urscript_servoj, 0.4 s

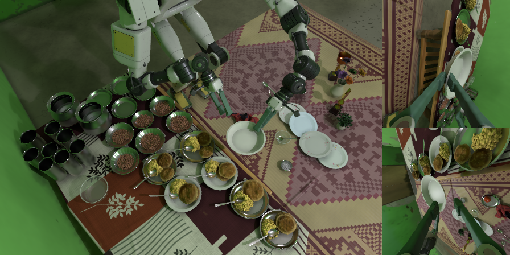R joints 51 18 -30 131 -24 -91 -35, 595 -154 592, 66 6 -75, -75 -6 -66, 41. L joints 99 11 -59 59 -57 0 -57, 727 -65 532, 9 -76 -64, 8 -64 76, 2. Torso joints 141. Camera 1131 -619 1620, -46 24 -85, 55 83 -6
servoj([0.8944, 0.3169, -0.5317, 2.2830, -0.4102, -1.5945, -0.6148]) # right
rq_move(171) # right
servoj([1.7212, 0.1953, -1.0332, 1.0370, -0.9881, -0.0067, -0.9994]) # left
rq_move(250) # left
set_torso([0.141])

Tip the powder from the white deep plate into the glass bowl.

servoj([0.9861, 0.3602, -0.5990, 2.1208, -0.4184, -1.4784, -0.5325]) # right
rq_move(194) # right
servoj([1.7191, 0.1976, -1.0286, 1.0351, -0.9880, 0.0045, -1.0013]) # left
rq_move(255) # left
